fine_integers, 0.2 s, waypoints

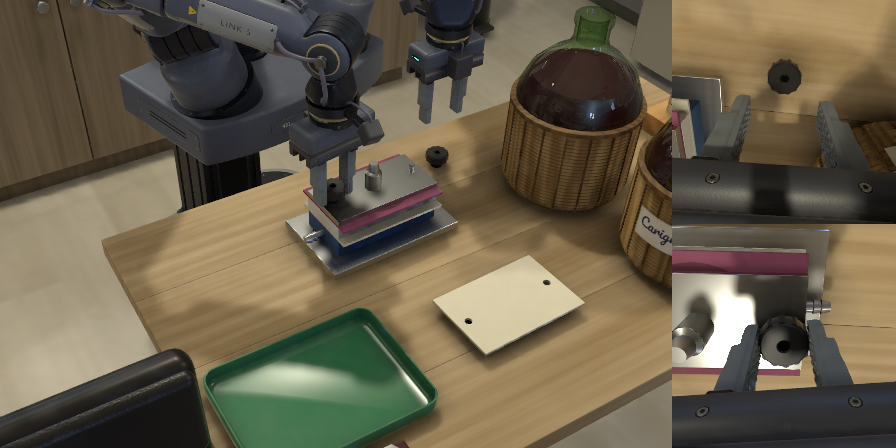R 493 -270 103, 0 -1 -100, -11 -99 1, 35. L 470 -10 108, 0 0 -100, 22 97 0, 50. Camera 1163 -922 835, -54 53 -65, 70 71 0
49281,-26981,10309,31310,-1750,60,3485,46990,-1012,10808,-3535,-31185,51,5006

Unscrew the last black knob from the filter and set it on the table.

49279,-26996,10294,31102,4154,64,4485,46990,-1023,10807,-3536,-31184,50,5006
